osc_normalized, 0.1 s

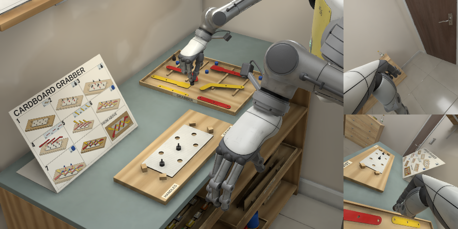R 480 -459 103, 4 4 -100, 70 71 6, 0, tips 17 40 134, 18 56 136, 7 48 68, -11 46 60. L 325 506 480, 0 0 -100, -64 -76 0, 104, tips 9 10 133, 25 -112 135, 6 -113 135, -11 -113 131. Base. Camera 345 1254 1159, 10 -81 -58, -99 -10 -4

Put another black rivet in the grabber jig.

[-0.015, 0.150, 0.002, 0.005, -0.002, 0.062, 1.00, 0.000, -0.008, 0.000, 0.000, 0.000, 0.000, 0.000, 0.004, 0.010, 0.000, 0.000, 0.013, 0.000, 0.000, 0.000, 0.000, 0.000, 0.000, -1.00, 0.000, 0.000, 0.000, 0.000, 0.000, 0.000, 0.000, 0.000, 0.000, 0.000, 0.000, 0.000, 0.000, 0.000, 0.000]
